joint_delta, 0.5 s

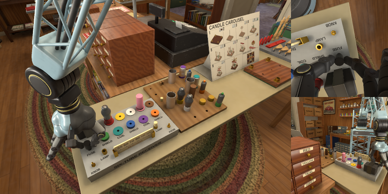R joints -4 44 8 98 -6 37 -32, 744 129 83, 0 3 -100, 69 72 3, 19, tips 0 -23 175, 30 111 168, 0 19 177, -30 112 167. Torso joints 506. Camera 398 239 560, 44 -59 -68, -82 -58 -3

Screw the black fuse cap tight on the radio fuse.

R465498453498548501649502t500499500i500501500m500501500r500503498
